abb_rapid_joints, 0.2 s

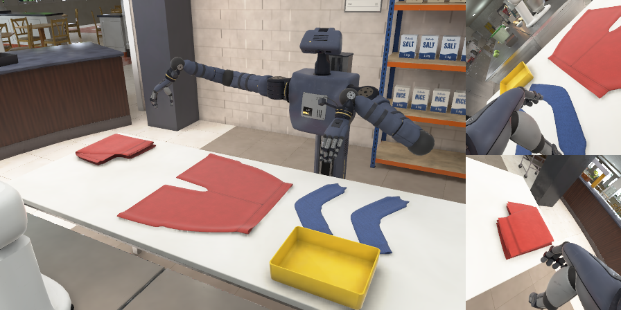R joints 89 97 -67 79 71 -81 26, 390 -722 202, -4 5 -100, 69 -72 -6, 61, tips 15 8 124, 21 84 126, 4 85 125, -12 85 122, -27 87 109. L joints 60 58 -37 139 63 -106 62, 425 227 165, 0 0 -100, -100 0 0, 96, tips 15 12 123, 21 -106 124, 4 -106 125, -12 -107 122, -28 -104 102. Torso joints 582. Base. Camera 1731 788 783, -72 -57 -41, -61 79 -4
T_ROB_R: MoveAbsJ [89.3,97.2,-67.5,79.4,70.9,-81.4,25.9], vmax, fine, tool0;
T_ROB_R: g_MoveTo 61.2;
T_ROB_R: Set_thumb [15.1,8.4,124.5];
T_ROB_R: Set_index [21.0,84.1,125.6];
T_ROB_R: Set_middle [4.0,85.1,125.4];
T_ROB_R: Set_ring [-12.5,85.1,121.7];
T_ROB_R: Set_little [-27.3,87.1,109.2];
T_ROB_L: MoveAbsJ [60.3,57.9,-36.6,139.0,63.4,-105.8,61.8], vmax, fine, tool0;
T_ROB_L: g_MoveTo 96.0;
T_ROB_L: Set_thumb [15.1,12.0,123.1];
T_ROB_L: Set_index [21.1,-105.7,124.2];
T_ROB_L: Set_middle [4.0,-106.2,125.3];
T_ROB_L: Set_ring [-12.5,-106.9,121.5];
T_ROB_L: Set_little [-28.1,-104.4,102.2];
Set_torso [582.4];
Set_base [0.0,0.0,0.0];

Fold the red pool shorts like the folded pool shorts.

T_ROB_R: MoveAbsJ [92.1,100.0,-70.8,83.5,74.8,-79.7,22.0], vmax, fine, tool0;
T_ROB_R: g_MoveTo 46.9;
T_ROB_R: Set_thumb [15.1,19.4,124.4];
T_ROB_R: Set_index [21.0,80.1,125.6];
T_ROB_R: Set_middle [4.0,83.1,125.4];
T_ROB_R: Set_ring [-12.5,80.1,121.7];
T_ROB_R: Set_little [-27.3,82.1,109.2];
T_ROB_L: MoveAbsJ [60.7,57.7,-36.5,138.9,63.7,-106.1,61.7], vmax, fine, tool0;
Set_torso [580.3];
